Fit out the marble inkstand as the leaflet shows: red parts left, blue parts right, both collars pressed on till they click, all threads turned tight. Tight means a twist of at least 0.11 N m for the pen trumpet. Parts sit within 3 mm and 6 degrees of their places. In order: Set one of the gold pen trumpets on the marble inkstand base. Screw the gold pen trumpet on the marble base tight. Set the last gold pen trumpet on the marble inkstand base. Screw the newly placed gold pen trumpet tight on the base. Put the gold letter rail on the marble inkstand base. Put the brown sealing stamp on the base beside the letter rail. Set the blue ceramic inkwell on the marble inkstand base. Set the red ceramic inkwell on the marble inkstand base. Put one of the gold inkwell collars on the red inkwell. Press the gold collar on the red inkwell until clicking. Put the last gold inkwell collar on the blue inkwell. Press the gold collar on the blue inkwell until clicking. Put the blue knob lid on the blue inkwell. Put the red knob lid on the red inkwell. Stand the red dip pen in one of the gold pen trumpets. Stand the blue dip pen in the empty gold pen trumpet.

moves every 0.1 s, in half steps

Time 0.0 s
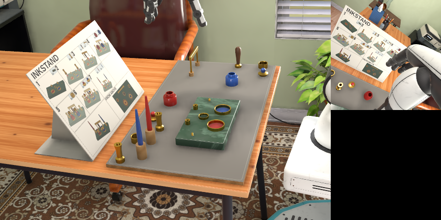C530 R500610573500600500409500541136t521485675i530648677m506649678r482650673l460647646e626563524

R500502500
hold
R503502501i501500500m501500500r500485502l500497502
R503502501i503500500m502500500r501441491l502469509
Rm503500500r502416458l509424494
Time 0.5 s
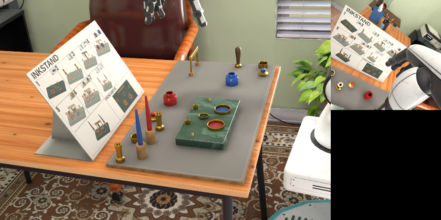C530 R500610573500600500409500541136t521485675i532648677m507649678r483608670l461627654e626563524

Ri503501500r503429424l511413454
Rr501467433l506445432
Rr501494465l502484452
Rr501500492l499503479
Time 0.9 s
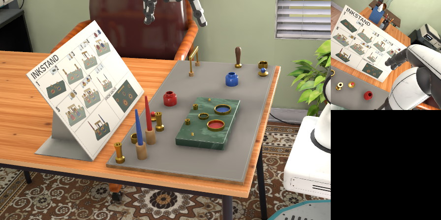C530 R500610573500600500409500541136t521484675i534648677m509649678r485557596l469554590e626563524

Ri500499500r501501498l501501494
R499502498t500506502i500494501m500494500l501501495
R497502495t500511502i500489501m500488500
R491502489500502500500t500511501i500493499m500488500
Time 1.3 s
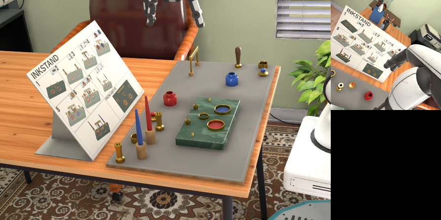C530 R499610572500600500409500541125t522492677i534637680m509640678r486557594l470555585e626563524

R486502483t500511500i500496498m500488500
R479502475500504500500t500509499i500494498m500488500
R474504466500506500500t500511500i500489500m500488500
R472510463t500512500i500488500m500488500
